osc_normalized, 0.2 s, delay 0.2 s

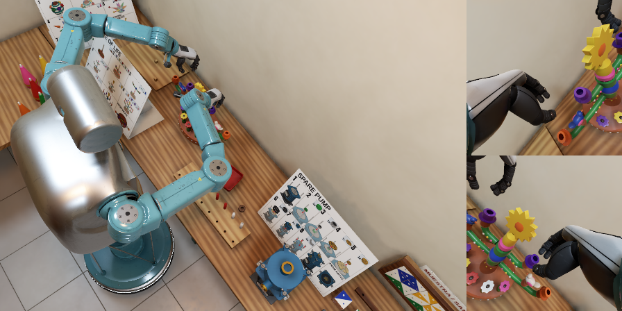R 532 105 267, 10 3 -99, 96 27 11, 25, tips 15 27 124, 21 66 125, 4 67 125. L 541 320 262, 0 -1 -100, -99 12 0, 29, tips 15 -25 124, 21 -69 126, 4 -69 125. Base. Camera 50 -596 1532, 31 34 -89, 84 -53 10

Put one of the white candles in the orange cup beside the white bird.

[-0.057, -0.251, -0.100, 0.006, 0.018, 0.000, 0.49, 0.000, 0.000, 0.000, 0.000, 0.000, 0.000, 0.000, 0.000, 0.000, 0.000, 0.000, 0.000, 0.000, 0.000, 0.000, 0.40, 0.000, 0.000, 0.000, 0.000, 0.000, 0.000, 0.000, 0.000, 0.000, 0.000, 0.000, 0.000]
